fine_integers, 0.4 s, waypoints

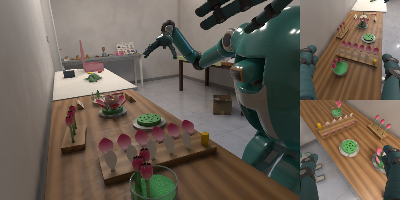R 401 -329 1065, 37 72 -59, 92 -37 12, 126, tips 0 -75 146, 12 74 147, -12 74 147. L 392 315 1174, 51 -70 -50, -84 -52 -13, 126, tips 0 75 145, 12 -74 147, -12 -74 147. Base. Camera 588 660 1159, -12 -94 -31, -99 14 -6
40070,-32945,106456,-20148,-14431,-11220,12610,0,-7488,14559,1151,7362,14675,-1152,7362,14675,39230,31470,117415,20789,-12665,12950,12610,0,7515,14544,1151,-7410,14652,-1152,-7410,14652,0,0,0

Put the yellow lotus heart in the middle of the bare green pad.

40063,-32946,106547,-20147,-14436,-11238,12610,0,-7487,14559,1151,7360,14675,-1152,7360,14675,39204,31468,117506,20789,-12672,12967,12610,0,7515,14544,1152,-7410,14652,-1151,-7410,14652,592,-1232,292
